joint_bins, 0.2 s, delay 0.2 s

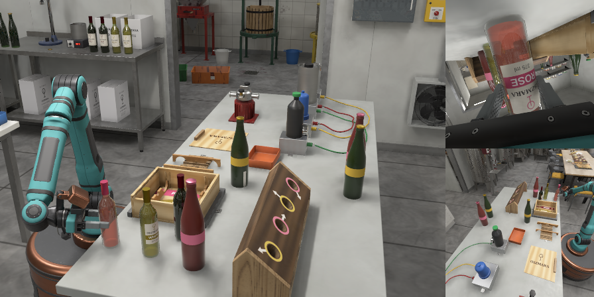R joints 76 10 116 79 92 -127, 417 -520 99, 92 38 -14, -38 92 0, 57. Base. Camera 1142 -1710 938, -24 88 -40, 97 26 0

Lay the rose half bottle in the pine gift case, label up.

122 120 118 116 134 156 109 128 128 128
